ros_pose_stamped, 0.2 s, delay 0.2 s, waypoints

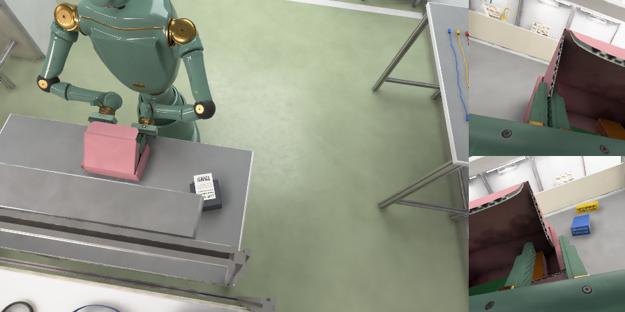R 480 -99 88, 100 -7 -1, -7 -99 -9, 34. L 502 109 92, 100 6 0, 6 -100 8, 2. Base. Camera 1007 561 1272, -42 -3 -91, -16 99 4
right_pose: {position: {x: 0.4803, y: -0.0992, z: 0.0882}, orientation: {x: -0.709, y: 0.056, z: -0.703, w: 0.005}}
right_gripper: {position: 0.0341}
left_pose: {position: {x: 0.5022, y: 0.1092, z: 0.0924}, orientation: {x: 0.704, y: 0.048, z: 0.709, w: 0.008}}
left_gripper: {position: 0.0021}
base: {forward: 0.0000, left: 0.0000, turn_left: 0.000}

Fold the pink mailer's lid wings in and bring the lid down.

right_pose: {position: {x: 0.4448, y: -0.1322, z: 0.0983}, orientation: {x: -0.709, y: 0.056, z: -0.703, w: 0.007}}
left_pose: {position: {x: 0.5018, y: 0.1089, z: 0.0920}, orientation: {x: 0.704, y: 0.048, z: 0.709, w: 0.010}}
left_gripper: {position: 0.0002}
base: {forward: -0.0001, left: -0.0003, turn_left: 0.001}
